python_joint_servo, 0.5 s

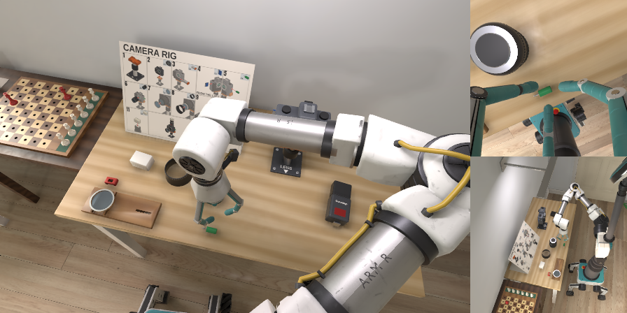R joints 120 48 -113 126 -82 81 46, 383 -145 103, -1 -7 -100, -87 -49 4, 34, tips 0 -24 200, 20 12 199, -20 12 200. Torso joints 250. Base. Camera 146 -201 767, 53 4 -85, 11 -99 2
arm.servo_j([2.094, 0.832, -1.966, 2.205, -1.430, 1.408, 0.798])
arm.gripper.move(0.034)
arm.move_thumb(0.000, -0.024, 0.200)
arm.move_index(0.020, 0.012, 0.199)
arm.move_middle(-0.020, 0.012, 0.200)
torso.move(0.250)
base.move(0.000, 0.000, 0.000)

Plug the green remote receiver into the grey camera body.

arm.servo_j([2.036, 0.870, -1.985, 2.303, -1.520, 1.320, 0.983])
arm.move_middle(-0.021, 0.012, 0.200)
